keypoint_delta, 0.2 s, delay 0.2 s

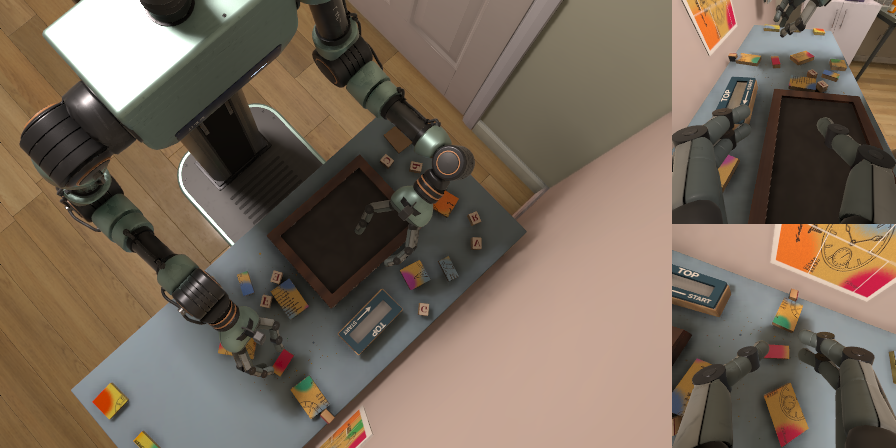R -133 1241 -67, 49 71 -51, -49 -26 -83, 32, tips 0 -25 146, 12 24 147, -12 23 146. L 85 1241 166, -61 50 -61, -71 0 71, 74, tips 0 46 146, 12 -45 147, -12 -45 146. Base. Camera 1361, 0 99 17, 100 0 0

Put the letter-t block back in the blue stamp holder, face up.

R500517500497499497501502504t500500499i500500499m500500500 L499518500498500504504500497t500500500i500500500m500500500 B500500500
